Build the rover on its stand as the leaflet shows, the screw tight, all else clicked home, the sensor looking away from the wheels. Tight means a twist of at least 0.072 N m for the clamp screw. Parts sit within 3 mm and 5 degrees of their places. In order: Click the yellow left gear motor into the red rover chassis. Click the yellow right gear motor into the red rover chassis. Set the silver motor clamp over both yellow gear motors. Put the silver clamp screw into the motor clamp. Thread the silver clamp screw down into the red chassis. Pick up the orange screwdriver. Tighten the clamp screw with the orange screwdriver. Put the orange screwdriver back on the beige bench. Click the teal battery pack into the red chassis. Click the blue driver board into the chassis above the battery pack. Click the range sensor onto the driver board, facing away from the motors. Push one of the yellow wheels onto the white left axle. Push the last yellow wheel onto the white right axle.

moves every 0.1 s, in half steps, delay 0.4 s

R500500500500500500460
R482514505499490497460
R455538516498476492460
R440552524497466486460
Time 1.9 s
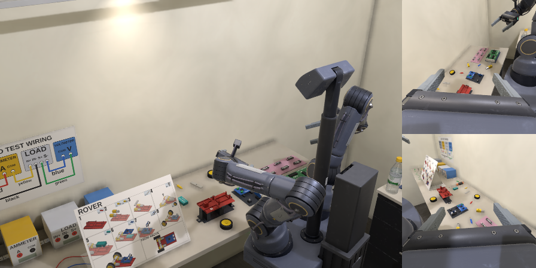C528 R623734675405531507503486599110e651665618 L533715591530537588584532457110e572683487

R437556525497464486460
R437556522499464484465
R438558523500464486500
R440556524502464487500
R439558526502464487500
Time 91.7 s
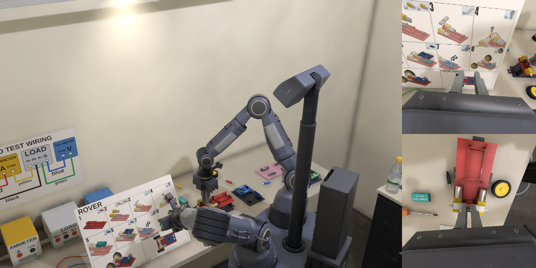C528 R501788620501600500558500419008e556674625 L460771566461564566586500552023e504690465

R503500500500608500500
R503500500501608501500e490498453
R503500500501608501500
R503500500500608500500
R503500500500608500500
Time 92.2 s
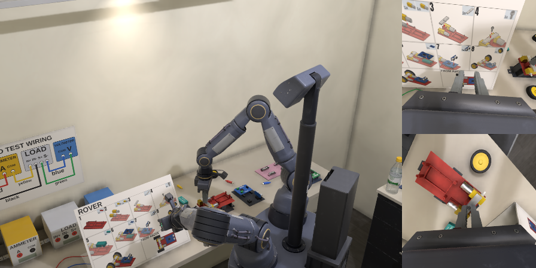C528 R500788620501600500471500404008e554673617 L460771566461564566586500552023e504690465

R503500500501608501500
R504500499501610501500
R504500499500608503500
R504500499499606501500
R504500499500606500500
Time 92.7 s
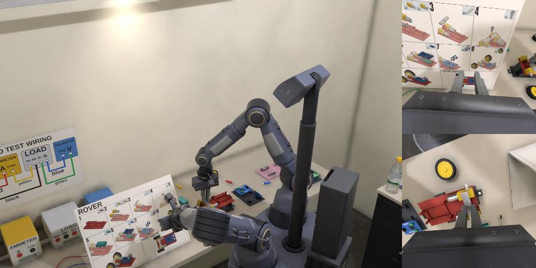C528 R501788620501600500402501482008e552673603 L460771566461564566586500552023e504690465

R503500497500610500500
R503500497500608500500e486520441
R501500499500608500500
R501500499501608501500
R501500499501610501500
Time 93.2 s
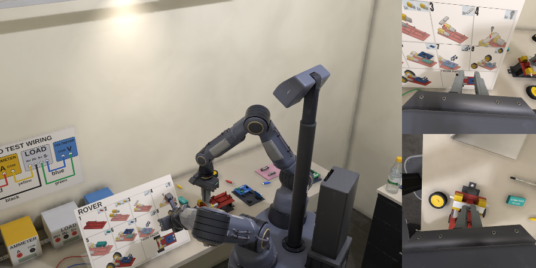C528 R501788620500600500425500566008e550675593 L460771566461564566586500552023e504690465

R501500499500602500508
R501500499500562500500
R503500500500524500500
hold
R504500501500492500500
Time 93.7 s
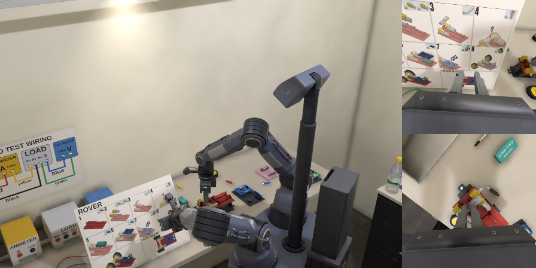C528 R501788620500600500517500599008e546681578 L460771566461564566586500552023e504690465

R504500501500454500500
R504498501500414500500
R503498503500394500500
R501498501500390500500
R501498501500388500500
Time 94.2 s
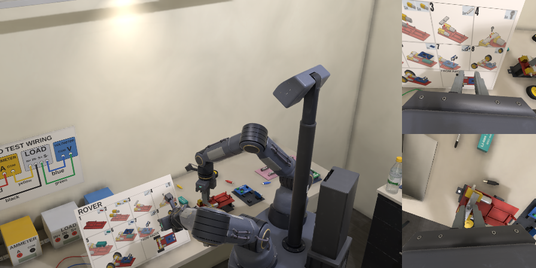C528 R501788619500600500538500592016e546682577 L460771566461564566586500552023e504690465

R501498501499388501500
R501498501497392500500
R501498501499390499500
R500498503500392500500
R501498501500392500500
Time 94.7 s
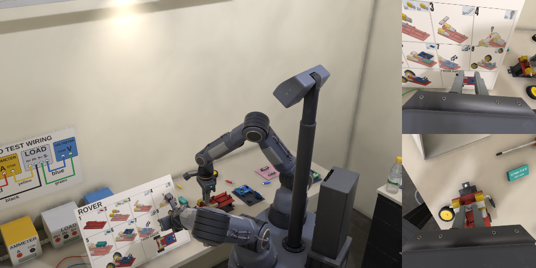C528 R501788620500600501453500588016e549676587 L460771566461564566586500551023e504690465

R501498501500392500500
R501500501500392500500
R500500500499392501500
R501500499499390499500
R501498499499390499500
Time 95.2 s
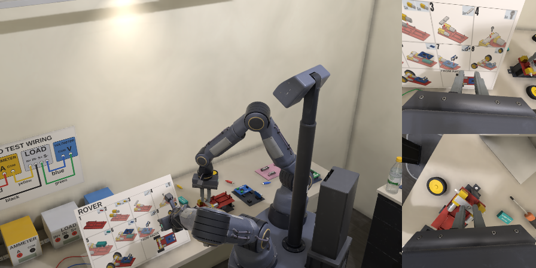C528 R501788620501600500400501497016e552673604 L460771566461564566586500552023e504690465

R501498499500390500500
R503498500499392501500
R503498500500392500500
R503500500500390500500
R503500497499392499500
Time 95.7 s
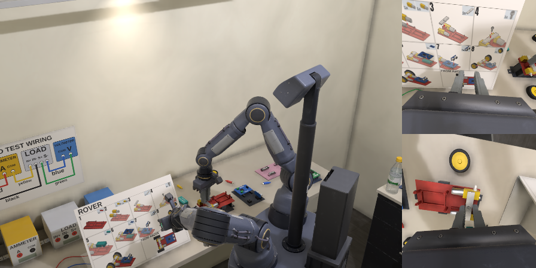C528 R500788620501600500450501413016e554673616 L460771566461564566586500552023e504690465

R504498499499392499500e504508530
R503498500500392500500
R504498499499390501500
R504500499499390501500
R503500500500390500500
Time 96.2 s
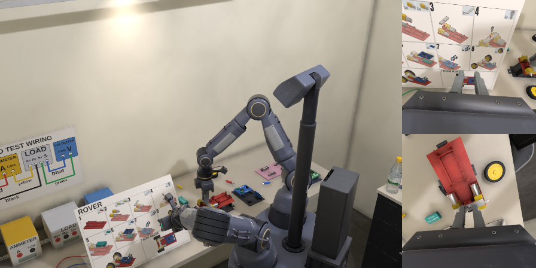C528 R500788619501600500538500407016e555674625 L460771566461564566586500552023e504690465

R503500500500400500500
R503498500500436500500
hold
R503500500500496500500
R503500500500500500492
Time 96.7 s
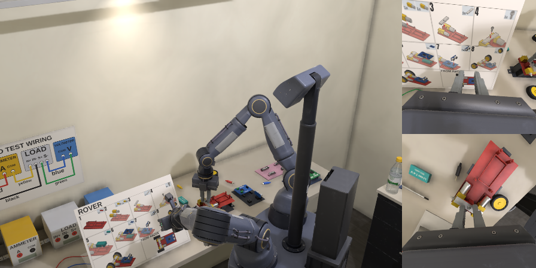C528 R501788619500600500598500483016e557677633 L460771566461564566586500552023e504690465

hold
hold
hold
hold
hold
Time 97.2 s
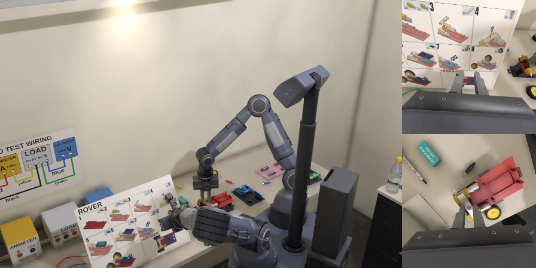C528 R501788619501600501599499512016e557678636 L460771566461564566586500552023e504690465

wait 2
R501500499500546500500
R500500500500590500500
R500500500500610500500
R500500500501608501500
R501500501501608501500
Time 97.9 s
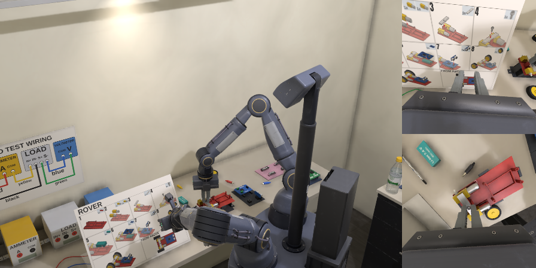C528 R501788619501600501600499508008e557677635 L460771566461564566586500552023e504690465

R501500501500608500500
R501500501500608500500
R501500501501608501500
R501500501501610501500e492492455
R503500500500610500500
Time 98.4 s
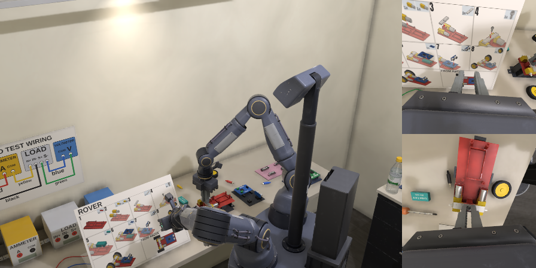C528 R500788619501600500560500420008e556675626 L460771566461564566586500552023e504690465

R503500500500608500500
R503500500500610500500
R503500500501610501500
R503500500501608501500
R503500500500608500500
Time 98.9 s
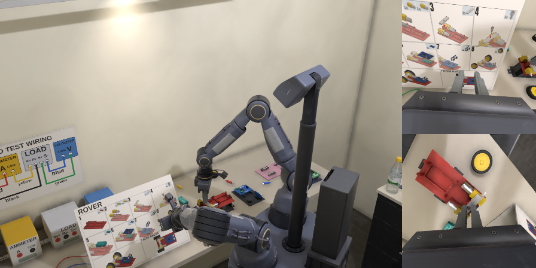C528 R500788620501600500465500406008e554673615 L460771566461564566586500552023e504690465

R504500499500608500500
R504500499500608500500
R504500499501610501500
R504500499501610501500
R504500499500610500500
